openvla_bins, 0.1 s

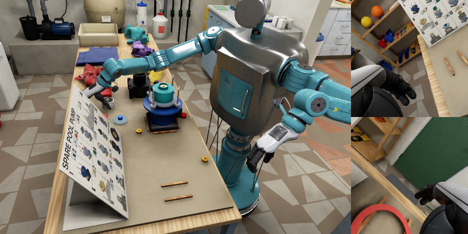R -379 -33 1115, -8 80 59, -97 7 -24, 96, tips 15 -28 114, 21 121 115, 4 121 116. L 253 138 727, -8 80 59, 83 -27 48, 47, tips 15 -16 125, 24 -78 126, 7 -78 125. Base. Camera 735, 7 -80 -59

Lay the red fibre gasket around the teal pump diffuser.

128 129 128 128 128 128 255 128 128 128 128 128 128 128 128 128 128 128 128 128 128 128 126 128 128 128 128 128 128 128 128 128 128 128 128
